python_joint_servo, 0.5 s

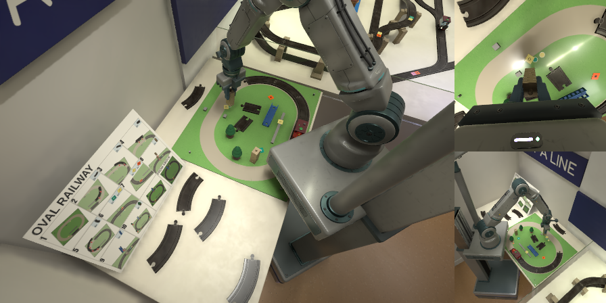R joints -34 43 -14 109 18 30 -3, 508 190 909, 1 0 -100, 19 -98 0, 23. Torso joints 613. Base. Camera -109 516 1617, 45 -23 -86, -43 -90 2
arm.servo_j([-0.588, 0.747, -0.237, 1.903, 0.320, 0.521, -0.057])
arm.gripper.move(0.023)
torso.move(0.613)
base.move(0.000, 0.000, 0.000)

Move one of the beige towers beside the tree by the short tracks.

arm.servo_j([-0.735, 0.749, -0.206, 2.010, 0.352, 0.417, 0.060])
arm.gripper.move(0.014)
